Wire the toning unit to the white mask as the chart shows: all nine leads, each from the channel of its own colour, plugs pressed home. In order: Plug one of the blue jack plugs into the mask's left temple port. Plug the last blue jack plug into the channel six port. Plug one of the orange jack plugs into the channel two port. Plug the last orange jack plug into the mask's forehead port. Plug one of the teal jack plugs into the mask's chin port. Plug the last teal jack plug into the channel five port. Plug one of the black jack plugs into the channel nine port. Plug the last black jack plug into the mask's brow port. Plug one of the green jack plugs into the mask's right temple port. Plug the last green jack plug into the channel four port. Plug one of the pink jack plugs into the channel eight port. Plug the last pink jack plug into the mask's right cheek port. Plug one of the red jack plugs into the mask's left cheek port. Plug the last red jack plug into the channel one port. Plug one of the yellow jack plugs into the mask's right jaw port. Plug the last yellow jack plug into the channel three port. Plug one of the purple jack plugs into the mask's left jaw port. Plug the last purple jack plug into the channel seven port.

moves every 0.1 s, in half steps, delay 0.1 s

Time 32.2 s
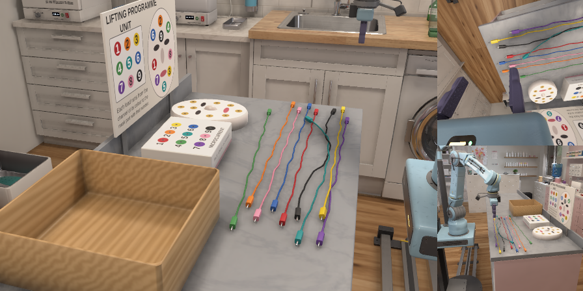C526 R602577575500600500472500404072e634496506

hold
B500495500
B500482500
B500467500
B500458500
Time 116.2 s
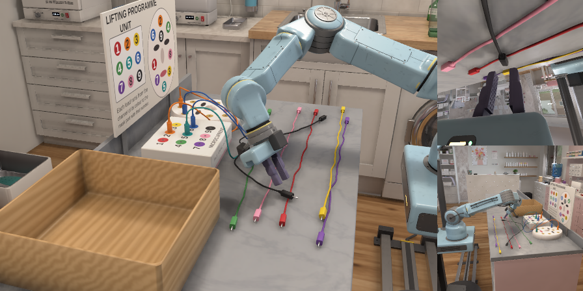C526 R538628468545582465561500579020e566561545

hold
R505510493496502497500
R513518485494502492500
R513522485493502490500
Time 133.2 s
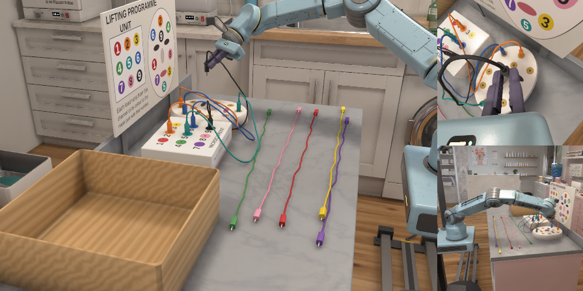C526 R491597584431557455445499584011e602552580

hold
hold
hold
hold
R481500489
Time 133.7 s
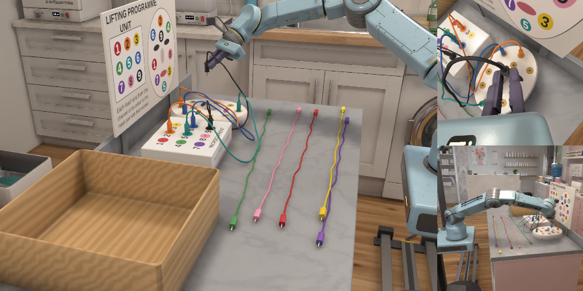C526 R491597584431557455445499584011e602552580

R463500476
R454506469498500501500
R458510474
R471526483
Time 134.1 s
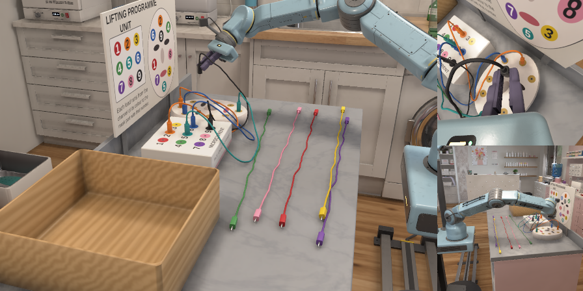C526 R484598580431557455445500583011e594555576

R486542489
R496558500
R498568501
R500566500
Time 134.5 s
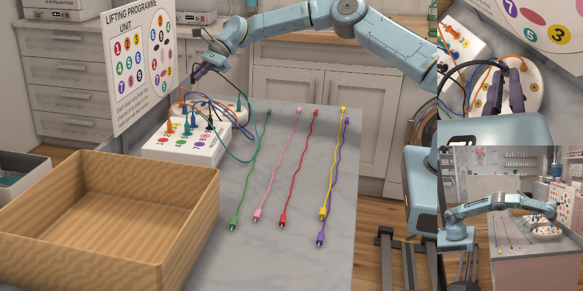C526 R481608578431557455445500584011e592562577

R500556500
R501540502
R501528502
R500516500
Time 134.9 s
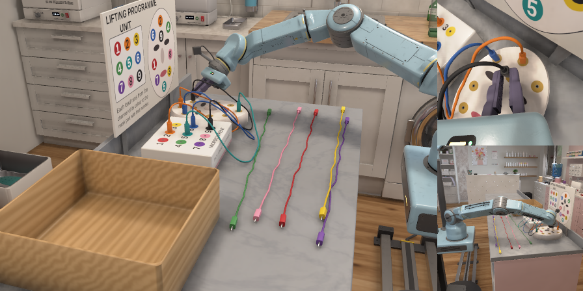C526 R481619578431557455445500584011e591567579

R500512500
R500510500
R500512500
hold
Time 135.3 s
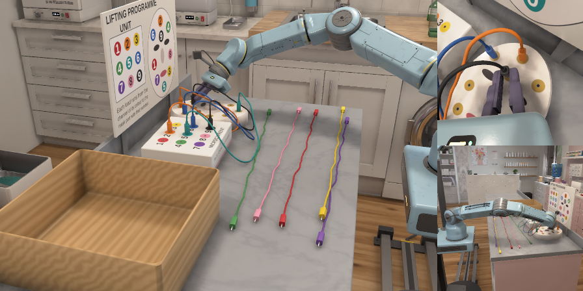C526 R481621578431556455445500584011e591568579

hold
hold
R500512500
R498518501
R498520501
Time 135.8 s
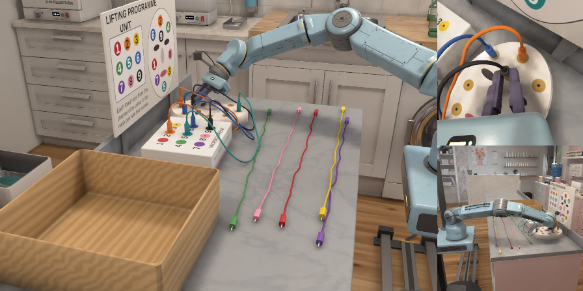C526 R481622578431556455445500584011e591569580

R500520500
R500526500
R498532501
R500524500
